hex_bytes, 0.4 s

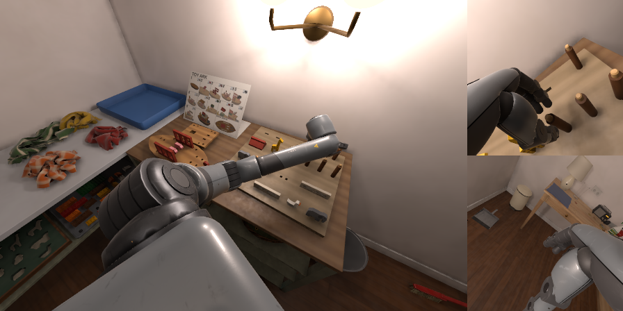R 562 272 -192, 0 100 0, 86 0 -50, 96, tips 17 -13 122, 29 106 123, 6 107 125, -18 107 121. L 355 510 511, 0 100 -1, -55 -1 -84, 31, tips 17 -23 124, 26 -70 125, 6 -70 124, -13 -40 67. Base. Head 52 46. Camera 613, 0 72 70, 100 0 0

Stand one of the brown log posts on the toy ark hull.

80080080080080080000080080080080080080080080080080080080080380A8D7800800800FFF8057987FC7F686E80180085E803800800800800800800800800
